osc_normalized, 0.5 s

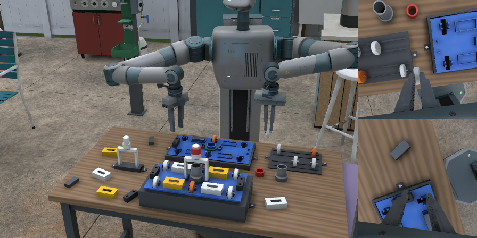R 417 -307 93, 0 0 -100, -78 62 0, 44. L 480 108 131, 0 0 -100, -18 -98 0, 13. Base. Camera 2179 -75 994, -89 -11 -44, -11 99 -4

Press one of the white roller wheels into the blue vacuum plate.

[-0.061, -0.456, -0.066, 0.000, 0.001, -0.554, 0.31, -0.075, -0.490, -0.201, 0.000, 0.000, 0.000, 1.00, 0.000, 0.000, 0.000]
